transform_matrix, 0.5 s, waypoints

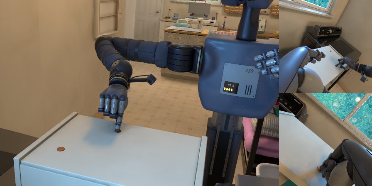R 474 -335 12, 51 11 -86, 84 18 52, 0, tips 21 44 81, 17 47 124, 6 43 74, -10 40 66, -22 39 60. L 412 27 244, -38 -80 -46, -90 44 -3, 96, tips 15 12 123, 21 -106 124, 4 -106 125, -13 -107 122, -28 -104 102. Camera 1163 -104 376, -91 -23 -33, -27 96 7
right matrix: -0.211 0.836 0.507 0.474 0.977 0.181 0.109 -0.335 0.000 0.518 -0.855 0.012; gripper: 0.000; thumb: 0.021 0.044 0.081; index: 0.017 0.047 0.124; middle: 0.006 0.043 0.074; ring: -0.010 0.040 0.066; little: -0.022 0.039 0.060
left matrix: -0.231 -0.897 -0.376 0.412 -0.403 0.440 -0.802 0.027 0.885 -0.034 -0.464 0.244; gripper: 0.096; thumb: 0.015 0.012 0.123; index: 0.021 -0.106 0.124; middle: 0.004 -0.106 0.125; ring: -0.013 -0.107 0.122; little: -0.028 -0.104 0.102

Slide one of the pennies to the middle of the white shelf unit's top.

right matrix: -0.273 0.825 0.495 0.511 0.962 0.235 0.140 -0.316 -0.001 0.515 -0.857 0.010; thumb: 0.022 0.045 0.080; index: 0.016 0.047 0.125
left matrix: -0.230 -0.898 -0.376 0.413 -0.403 0.440 -0.803 0.027 0.886 -0.033 -0.463 0.244
